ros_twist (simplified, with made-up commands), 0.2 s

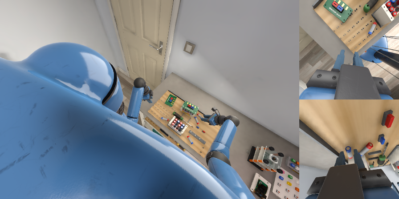R 594 -129 41, 9 49 -87, -98 18 0, 30. L 378 294 156, 20 -25 -95, -79 -61 0, 30. Base. Camera 79 43 874, 36 32 -88, 66 -75 0

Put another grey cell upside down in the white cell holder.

right_twist: {linear: {x: 0.000, y: 0.001, z: -0.048}, angular: {x: 0.01, y: 0.01, z: 0.01}}
right_gripper: {position: 0.030}
left_twist: {linear: {x: 0.000, y: 0.000, z: 0.000}, angular: {x: 0.00, y: 0.00, z: 0.00}}
left_gripper: {position: 0.030}
cmd_vel: {linear: {x: 0.000, y: 0.000}, angular: {z: 0.00}}
